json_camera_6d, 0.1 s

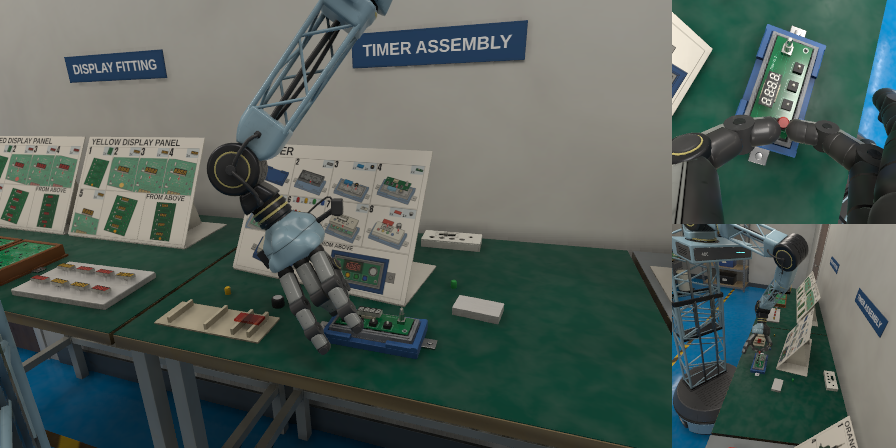R 12 132 745, 60 79 12, -12 24 -96, 4, tips 0 -16 158, 30 95 176, 0 12 160, -30 95 176. Base. Camera 1216, -5 -94 -34
{"arm": {"position": [0.012, 0.132, 0.745], "rotation": [0.792, -0.560, -0.243, -0.124, 0.242, -0.962], "gripper": 0.004, "thumb": [0.000, -0.016, 0.158], "index": [0.030, 0.095, 0.176], "middle": [0.000, 0.012, 0.160], "ring": [-0.030, 0.095, 0.176]}, "base": [0.000, 0.000, 0.000]}

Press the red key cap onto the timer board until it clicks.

{"arm": {"position": [0.012, 0.134, 0.745], "rotation": [0.792, -0.560, -0.243, -0.124, 0.243, -0.962], "gripper": 0.000, "thumb": [0.000, -0.009, 0.154], "index": [0.030, 0.095, 0.176], "middle": [0.000, 0.001, 0.154], "ring": [-0.030, 0.096, 0.176]}, "base": [0.000, 0.000, 0.000]}
